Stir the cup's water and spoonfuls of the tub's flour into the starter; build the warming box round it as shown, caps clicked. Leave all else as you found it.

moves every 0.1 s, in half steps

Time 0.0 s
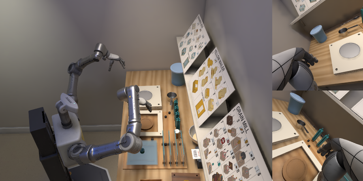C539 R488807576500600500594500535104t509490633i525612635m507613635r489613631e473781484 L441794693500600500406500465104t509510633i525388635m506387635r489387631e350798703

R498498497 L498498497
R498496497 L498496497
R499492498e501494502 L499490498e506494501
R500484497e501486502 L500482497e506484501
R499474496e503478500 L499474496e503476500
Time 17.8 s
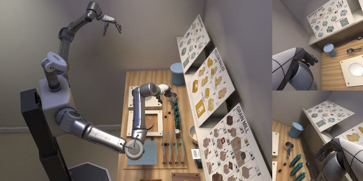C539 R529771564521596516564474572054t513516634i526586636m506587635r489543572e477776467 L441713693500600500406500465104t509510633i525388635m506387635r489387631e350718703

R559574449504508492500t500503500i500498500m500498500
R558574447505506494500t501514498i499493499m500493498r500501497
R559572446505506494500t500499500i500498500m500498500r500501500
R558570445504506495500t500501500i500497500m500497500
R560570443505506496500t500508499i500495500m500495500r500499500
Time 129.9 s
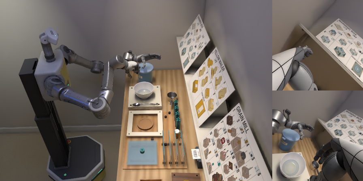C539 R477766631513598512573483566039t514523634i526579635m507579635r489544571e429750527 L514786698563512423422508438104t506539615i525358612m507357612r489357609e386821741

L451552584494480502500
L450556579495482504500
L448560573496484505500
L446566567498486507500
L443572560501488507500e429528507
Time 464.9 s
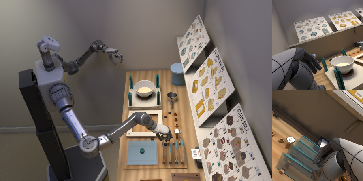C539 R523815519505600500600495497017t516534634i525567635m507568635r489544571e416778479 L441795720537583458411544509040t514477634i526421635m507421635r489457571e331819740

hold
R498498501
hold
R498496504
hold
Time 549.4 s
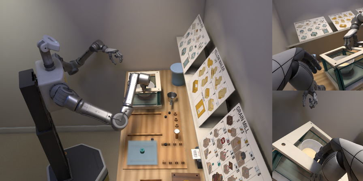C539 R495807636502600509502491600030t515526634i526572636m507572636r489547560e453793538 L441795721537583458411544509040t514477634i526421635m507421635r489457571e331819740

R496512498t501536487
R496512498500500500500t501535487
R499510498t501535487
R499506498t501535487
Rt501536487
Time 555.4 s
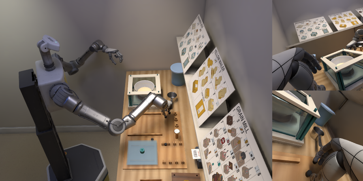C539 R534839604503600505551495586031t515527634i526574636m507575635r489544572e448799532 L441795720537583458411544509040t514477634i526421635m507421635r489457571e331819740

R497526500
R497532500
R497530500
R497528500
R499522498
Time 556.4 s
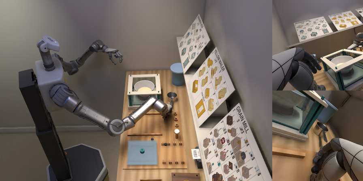C539 R534848604503600504551495586030t515527634i526573636m507574635r489544572e446802534 L441795721537583458411544509040t514477634i526421635m507421635r489457571e331819740

Rt501505500i500494500m500495500
Rt501507500i500494500m500495500
Rt501507500i500494500m500495500
Rt501508500i500494500m500495500
Rt502510499i500494500m500495500
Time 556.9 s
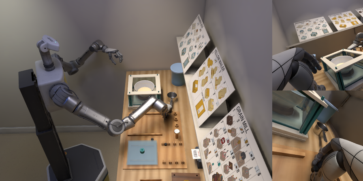C539 R534848603503600504551495586018t515530636i526563636m507565636r489544572e447802534 L441795720537583458411544509040t514477634i526421635m507421635r489457571e331819740

Rt502511499i500494500m500495500
R498506501t502512499i499494500m500494500
Rt501508498i499495499m500494499
Rt502511497i499497499m500498499
Rt502516496i499496498m500497498r500500498
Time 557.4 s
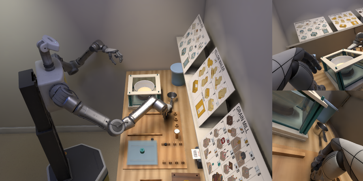C539 R534848603503600504551495586011t515531636i526557636m507560636r489544572e447802534 L441795720537583458411544509040t514477634i526421635m507421635r489457571e331819740

Rt503521494i499495497m499496497r500500497
Rt503521494r500500497
Rt503521495i498494498m499495498r500500497
Rt502519495r500500497
Rt502519495m500494497r500500497
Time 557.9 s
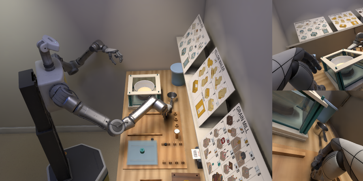C539 R534848603503600504551495586009t516534636i526557636m506560636r489544568e447802534 L441795720537583458411544509040t514477634i526421635m507421635r489457571e331819740

Rt502519495r500500497
R498502501t502519495r500501497
R498488501t502519494r500501497
R498468501t502518494r500501497
R498446507t501517495i498492497m500493497
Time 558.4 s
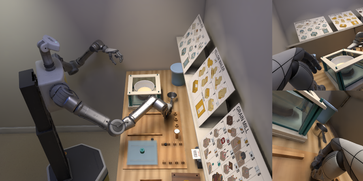C539 R534845604503600504551495586008t516535635i526559636m506561636r489545562e447801534 L442796721537583458411544509040t514477634i526421635m507421635r489457571e331819740

R497434515t501516496i498491497m500492497r500501498
R499422531t501516496
R501416547t501516496r500502499
R501418563t501517495
R497422571t501517495
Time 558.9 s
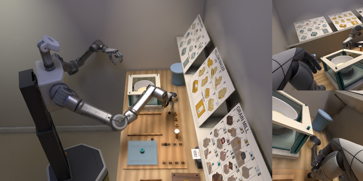C539 R535827612503600505551495586009t516535636i526558636m507561636r489546560e453793539 L441795720537583458411544509040t514477634i526421635m507421635r489457571e331819740

R495428578t501517495
R493434582t501517495
R491442586t500517495
R487448591t500517495
R485456595t500517495
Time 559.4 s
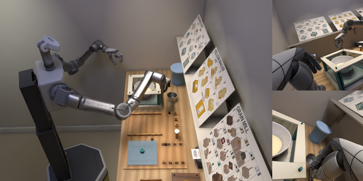C539 R533810635503600504551495586009t516535636i526558636m507561636r489547560e459784556 L441795721537583458411544509040t514477634i526421635m507421635r489457571e331819740

R482460595t500517495
R479466597t500517495
R479470597t500516495
R479474597t500516495
R479478597t500516495
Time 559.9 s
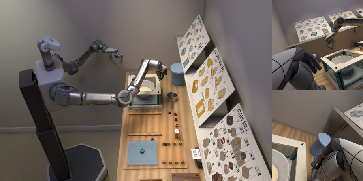C539 R529800665502600504551495586009t516535636i526558636m507561636r489547560e460776578 L441795721537583458411544509040t514477634i526421635m507421635r489457571e331819740

R481488599t500516495
R481498596t500516495
R483514579t500516495
R487526558t500516496
R491528535t500516496
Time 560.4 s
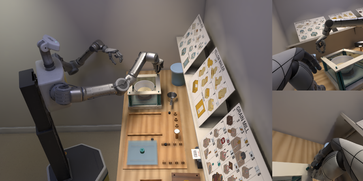C539 R525802689502600504551496586009t516535635i526558636m507561636r489547560e454769600 L441796721537583458411544509040t514477634i526421635m507421635r489457571e331819740

R495522516t500516496
R497514502t500517495i498492497
Rt500517495
Rt499517495
Rt499517495
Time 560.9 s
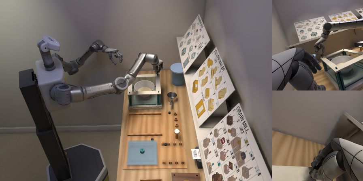C539 R524805692503600504551495586008t516534636i527558636m507561636r489547560e452770603 L441795721537583458411544509040t514477634i526421635m507421635r489457571e331819740

Rt499516495
Rt499516495
Rt499516495
R497496492t499517495
Rt499517495
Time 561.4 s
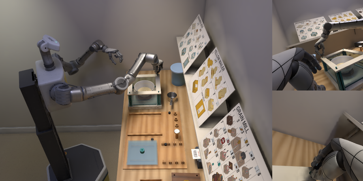C539 R524805692503600504551495586008t516534635i527557636m507561636r489547560e453770603 L441795721537583458411544509040t514477634i526421635m507421635r489457571e331819740

R496498495t499516495
Rt499516495
Rt499516495
R496500495t499516495
R496506495501500502500t499516495
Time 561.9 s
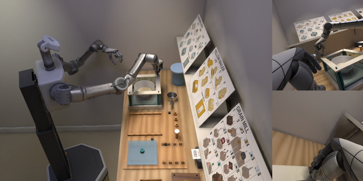C539 R524806692503600505551495586009t516534635i527557636m507561636r489547560e453770602 L441795721537583458411544509040t514477634i526421635m507421635r489457571e331819740

R498510497t499516495
R496510498t499516496
R495508496t499516496
R496506495t499516496
R498504494t499517495
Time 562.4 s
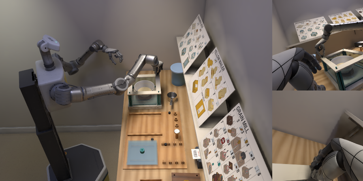C539 R524808692502600505551495586009t516534636i527557636m507561636r489547560e452772603 L441795721537583458411544509040t514477634i526421635m507421635r489457571e331819740

R496502495t499517495
Rt499517495
Rt499516495
Rt499516495
R498500497t499516495m499492496
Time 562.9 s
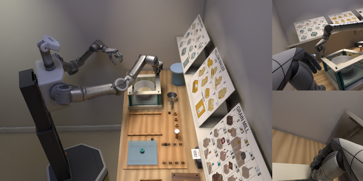C539 R524809692502600505551495586008t516534635i527557636m507561636r489547560e452772603 L441795721537583458411544509040t514477634i526421635m507421635r489457571e331819740

R498502497t499516495
R496502495t498516495
Rt498516496
Rt499508498i499496498m500496498
Rt500500501i500501500m501500500
